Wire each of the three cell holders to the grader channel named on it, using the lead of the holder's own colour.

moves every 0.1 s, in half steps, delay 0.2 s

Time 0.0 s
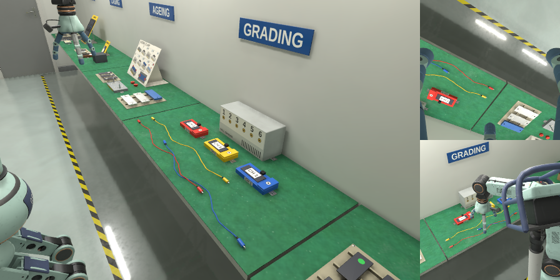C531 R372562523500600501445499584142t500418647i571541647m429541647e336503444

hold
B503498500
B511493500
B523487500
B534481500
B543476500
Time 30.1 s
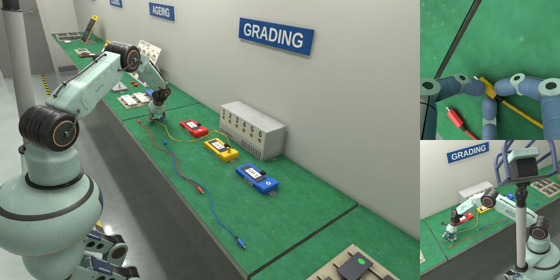C531 R424667602469586540554551433014t500485632i513508633m487507633e421560512

hold
R500510498t500504500
R500502498t500504500
R500494498
R500484498t500504500
R500482500t500505500
R500488500
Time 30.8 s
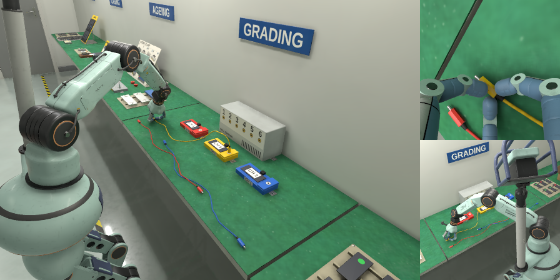C531 R424666602469586540554550433012t500489633i513508633m487508633e421560512

Rt500505500
Rt500500499i497498498m503498498
Rt500501498i495496497m505497497
hold
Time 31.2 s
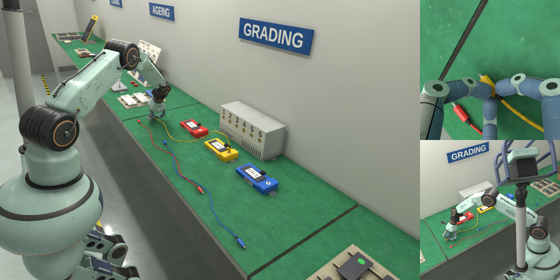C531 R424663602469587539554550433009t500494633i513508633m487508633e421558511

hold
Ri495499497
hold
hold
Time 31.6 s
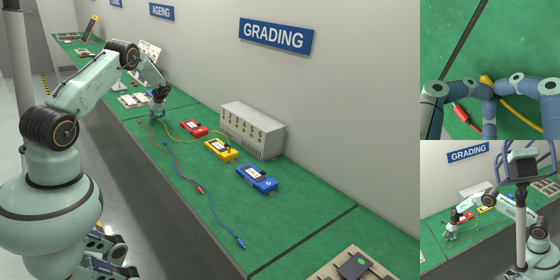C531 R424663602469587539554550433007t500494631i513506633m487506633e421558511

R500494498t500501499i493499496m507498496
R500486498t500503498i490497494m510496494
R503480496t500504497i489496492m511495492
R505476497
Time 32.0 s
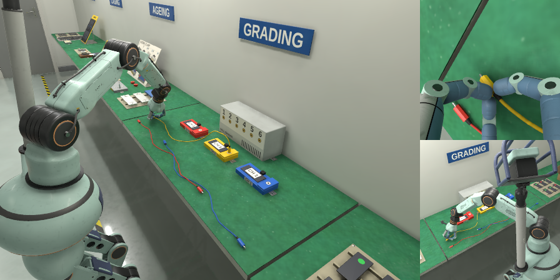C531 R424663602469587539554550433007t500494631i513506633m487506633e421558511

R505472495
R505472493t500503499
R503484494
R502494498i489497492
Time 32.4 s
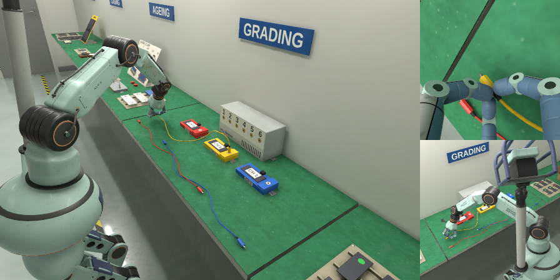C531 R425658601469587540554550433006t500495630i513506633m487506633e420554509

hold
Rt500501500i488497493m512497492
Rt500503499i493496496m508497496
R503498494t500499503i501500503m500501503
